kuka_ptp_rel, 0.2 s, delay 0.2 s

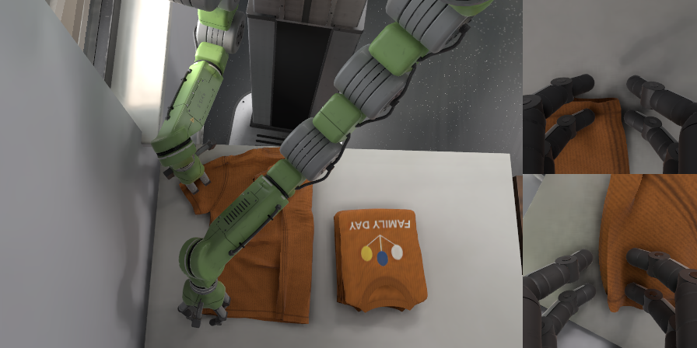R joints 8 -32 21 114 134 128 79, 297 -227 18, -1 0 -100, 68 73 0, 29, tips 19 -22 147, 18 23 147, -18 22 146, -18 -22 147. L joints -37 37 5 41 141 74 -68, 627 -125 24, 45 0 -89, 1 -100 0, 28, tips 19 22 146, 18 -22 147, -18 -22 147, -18 22 147. Torso joints 749. Base. Camera 562 1 1203, -24 -4 -97, -17 99 0

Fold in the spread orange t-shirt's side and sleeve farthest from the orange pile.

R: PTP_REL {A1 0.07, A2 0.13, A3 -0.45, A4 -0.20, A5 0.52, A6 -0.82, A7 0.45}
R: GRIP(29.1)
L: PTP_REL {A1 0.00, A2 0.11, A3 -0.07, A4 -0.11, A5 0.01, A6 -0.07, A7 0.04}
L: GRIP(28.5)
